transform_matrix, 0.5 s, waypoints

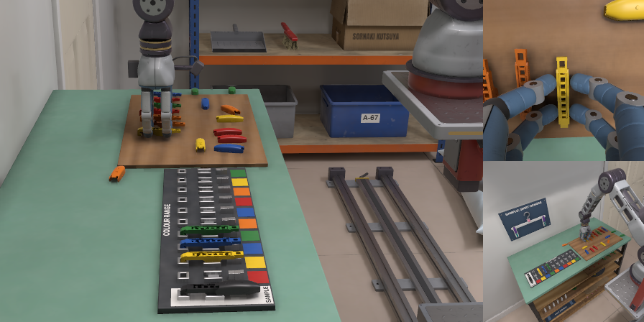R 839 -27 24, 0 0 -100, 3 100 0, 13, tips 18 -14 146, 18 15 146, -18 13 147, -18 -14 147. Base. Camera 798 1325 511, -8 -92 -38, -100 8 2
matrix: -1.000 0.025 -0.001 0.839 0.025 1.000 -0.002 -0.027 0.001 -0.002 -1.000 0.024; gripper: 0.013; thumb: 0.018 -0.014 0.146; index: 0.018 0.015 0.146; middle: -0.018 0.013 0.147; ring: -0.018 -0.014 0.147
base: 0.000 0.000 0.000

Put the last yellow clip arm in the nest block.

matrix: -1.000 0.025 -0.001 0.834 0.025 1.000 -0.002 -0.013 0.001 -0.002 -1.000 0.052; gripper: 0.000; thumb: 0.018 -0.007 0.145; index: 0.018 0.004 0.143; middle: -0.018 0.001 0.143; ring: -0.018 -0.001 0.143
